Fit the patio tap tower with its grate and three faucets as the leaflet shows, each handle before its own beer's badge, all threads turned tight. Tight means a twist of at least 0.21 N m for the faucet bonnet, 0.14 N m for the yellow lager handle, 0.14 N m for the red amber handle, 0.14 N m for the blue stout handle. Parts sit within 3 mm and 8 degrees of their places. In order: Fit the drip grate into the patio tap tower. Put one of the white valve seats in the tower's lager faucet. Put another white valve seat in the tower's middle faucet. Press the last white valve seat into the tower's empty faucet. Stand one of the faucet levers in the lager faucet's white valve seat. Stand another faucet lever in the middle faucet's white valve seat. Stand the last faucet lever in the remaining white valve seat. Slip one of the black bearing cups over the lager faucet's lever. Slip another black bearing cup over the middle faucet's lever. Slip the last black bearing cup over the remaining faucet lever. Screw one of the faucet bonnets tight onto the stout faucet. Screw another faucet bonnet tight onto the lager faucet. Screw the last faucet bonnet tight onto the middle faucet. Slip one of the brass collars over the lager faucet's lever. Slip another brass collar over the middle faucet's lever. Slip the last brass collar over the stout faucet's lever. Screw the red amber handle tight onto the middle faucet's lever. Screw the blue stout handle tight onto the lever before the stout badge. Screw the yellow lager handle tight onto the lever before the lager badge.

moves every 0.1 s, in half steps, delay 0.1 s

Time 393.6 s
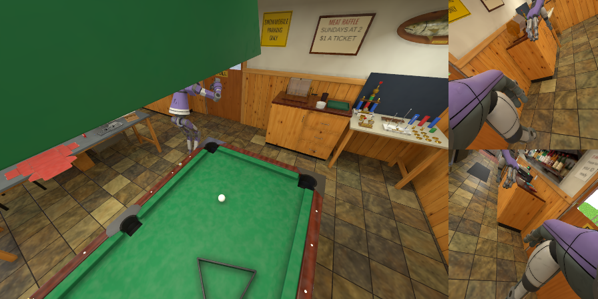C540 R452691832490598515446482582096t515488623i521606624m504606625r488607622e470683744 L364692878518598500402518497047t515484625i524422625m506422626r490460566e264643839

B557468415
B559467413
B559467412
B561466410
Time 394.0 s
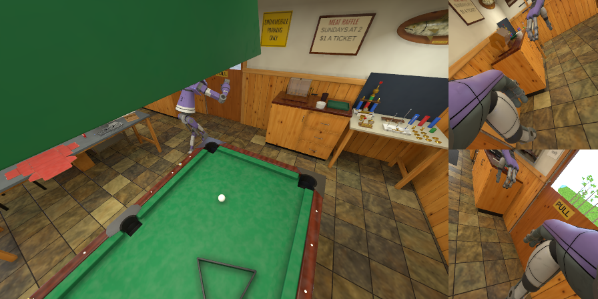C540 R492692820494598517467482593096t515488623i521606624m504606625r488607622e488683730 L418692885517598495404518521047t515484625i524422625m506422626r490460566e310643871

B562465408
B561465408
B561465409
B560466409
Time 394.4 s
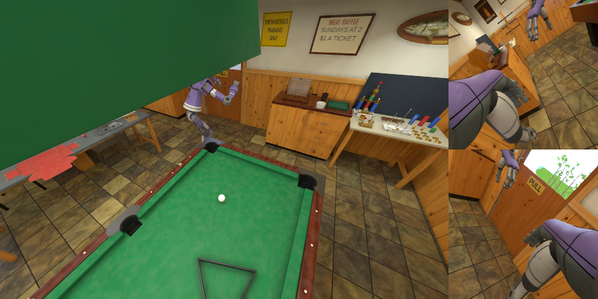C540 R531692797498598518493482598096t515488623i521606624m504606625r488607622e503683711 L476692879515598491413518545047t515484625i524422625m506422626r490460566e368643893

B559467411
B560466409
B560467412
B559467414
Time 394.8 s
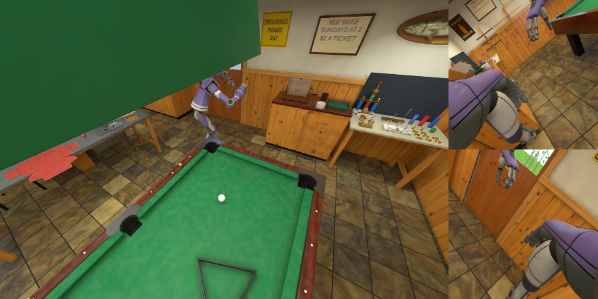C540 R561691765503598518518482597096t515488623i521606624m504606625r488607622e513683688 L529692858513598487427518566047t515484625i524422625m506422626r490460566e428643899

B556469417
B553470420
B551472423
B550473426
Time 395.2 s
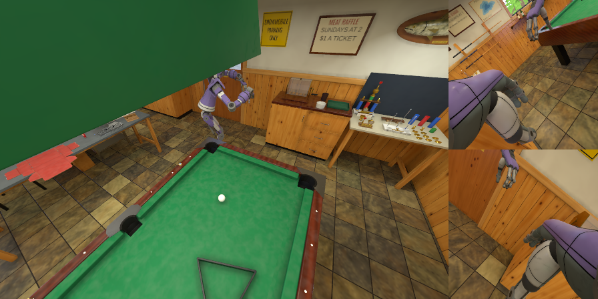C540 R582692729507598517540482590096t515488623i521606624m504606625r488607622e517683666 L572692827509598485444518581047t515484625i524422625m506422626r490460566e485643891

B548474429
B546476433
B543477437
B540479442
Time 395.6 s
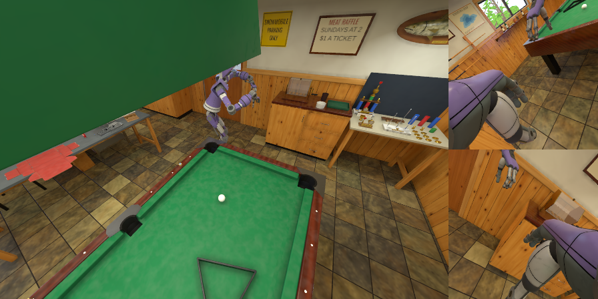C540 R592692696510598515557482580096t515488623i521606624m504606625r488607622e515683647 L602692794506598483461518591047t515484625i524422625m506422626r490460566e530643873

B536481447
B532484452
B529485458
B525487463
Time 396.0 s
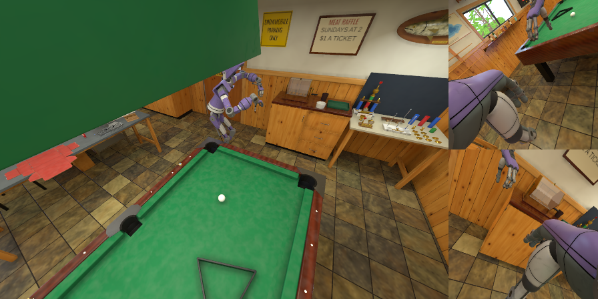C540 R595692670512598513568482571096t515488623i521606624m504606625r488607622e512683632 L620692766504598483475518595047t515484625i524422625m506422626r490460566e561643854

B521490470
B517492475
B513494481
B509496487
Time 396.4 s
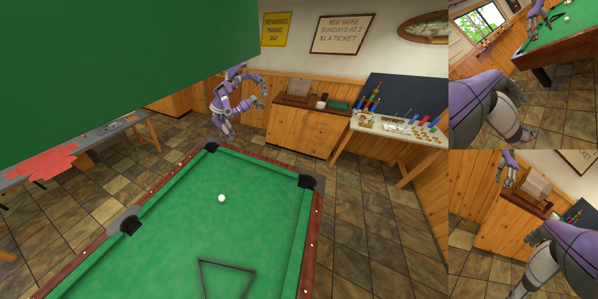C540 R595692656513598512574482565096t515488623i521606624m504606625r488607622e509683624 L627692749502598482483518597047t515484625i524422625m506422626r490460566e578643840

B505498493
B503499498
B504499500
B508499500
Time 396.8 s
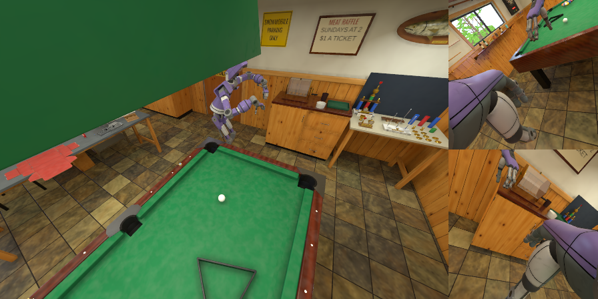C540 R595692653514598512575482564096t515488623i521606624m504606625r488607622e508683622 L629692745502598482485518597047t515484625i524422625m506422626r490460566e583643836

B514499499
B519499498
B523499498
B527498498
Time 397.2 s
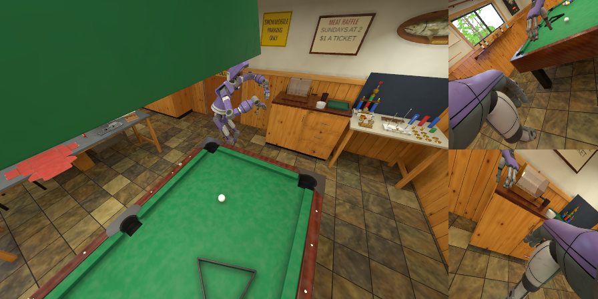C540 R600691650514598512575482564096t515488623i521606624m504606625r488607622e512683620 L634692743502598482485518597047t515484625i524422625m506422626r490460566e587643834

B532498498
B536497497
B539497497
B543497497
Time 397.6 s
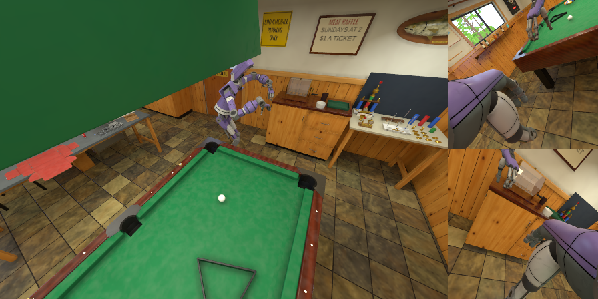C540 R612692644514598512575482563096t515488623i521606624m504606625r488607622e523683615 L647692736502598482486518597047t515484625i524422625m506422626r490460566e599643829

B547497497
B551496496
B555495496
B559495496
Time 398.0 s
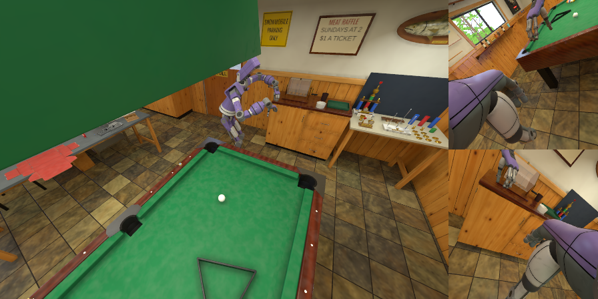C540 R628691635514598512576482562096t515488623i521606624m504606625r488607622e539683607 L664692727502598482487518597047t515484625i524422625m506422626r490460566e617643820

B562495496
B563496495
B567495495
B569495495
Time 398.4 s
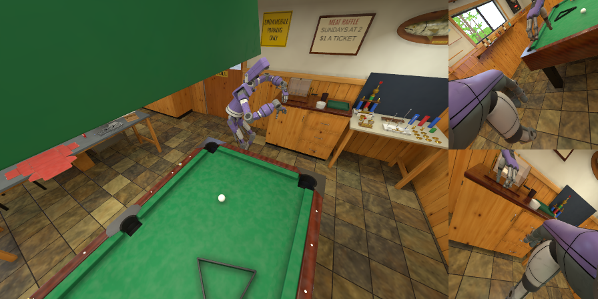C540 R650691623514598511577482561096t515488623i521606624m504606625r488607622e560683596 L687692714501598482488518598047t515484625i524422625m506422626r490460566e641643808

B572494495
B574495494
B575494494
B576494495
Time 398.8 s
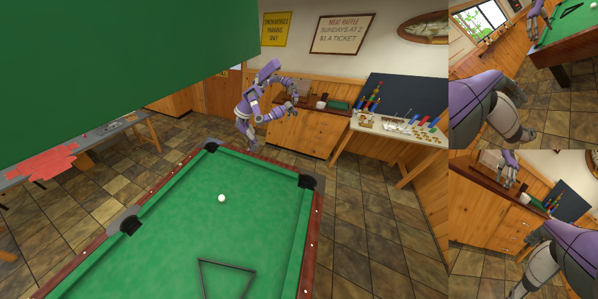C540 R676692608514598511578482560096t515488623i521606624m504606625r488607622e584683583 L714692699501598482489518598047t515484625i524422625m506422626r490460566e668643794

B578494495
B578494494
B579494494
B581494494
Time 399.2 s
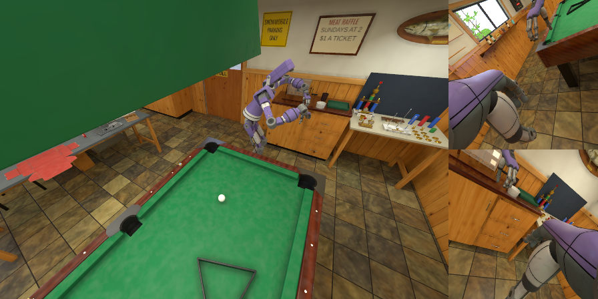C540 R702692592514598511579482559096t515488623i521606624m504606625r488607622e610683569 L742692682501598482491518598047t515484625i524422625m506422626r490460566e698643778

B580494494
B581494494
B581494494
B580494495
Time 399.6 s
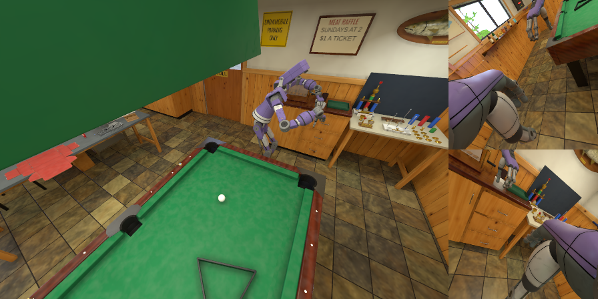C540 R730691575515598511580482558096t515488623i521606624m504606625r488607622e637683553 L771692665501598482493518598047t515484625i524422625m506422626r490460566e728643761

B578494495
B579494494
B577494494
B575494494
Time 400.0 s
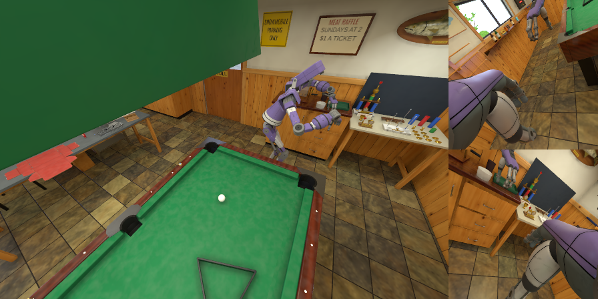C540 R756692558515598511581482556096t515488623i521606624m504606625r488607622e664683537 L799692647500598482494518598047t515484625i524422625m506422626r490460566e758643744

B574495495
B571495495
B569495495
B566495495
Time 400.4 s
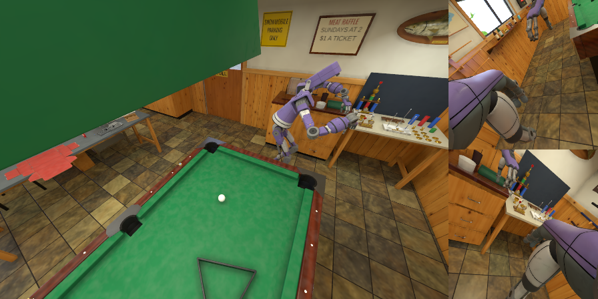C540 R781692541515598510581482555096t515488623i521606624m504606625r488607622e688683522 L825692630500598482496518598047t515484625i524422625m506422626r490460566e786643727

B563495495
B560495496
B557496496
B554496496
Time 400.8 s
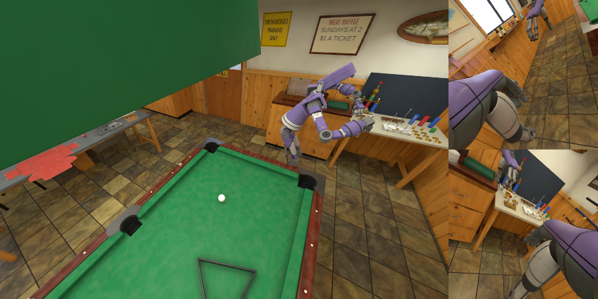C540 R802692527515598510582482554096t515488623i521606624m504606625r488607622e709683509 L847692615500598482497518598047t515484625i524422625m506422626r490460566e809643713

B550496496
B548496497
B543497497
B540497497
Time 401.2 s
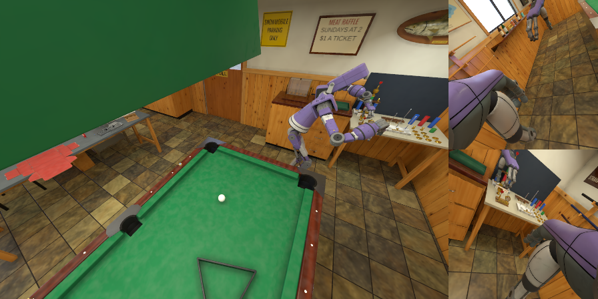C540 R818692515515598510583482553096t515488623i521606624m504606625r488607622e726683498 L864692603500598482498518598047t515484625i524422625m506422626r490460566e828643701

B534498497
B530498498
B526498498
B522498499
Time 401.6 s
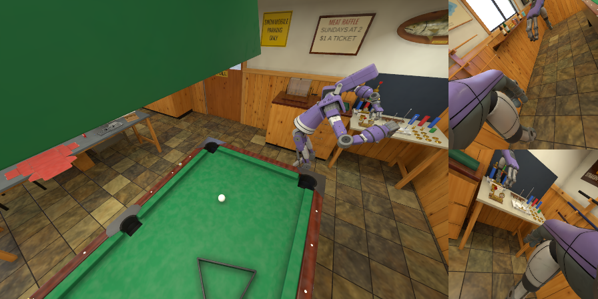C540 R829692508515598510583482553096t515488623i521606624m504606625r488607622e737683490 L876692595499598482499518598047t515484625i524422625m506422626r490460566e842643692

B517499499
B513499499
B508500499
B504500500
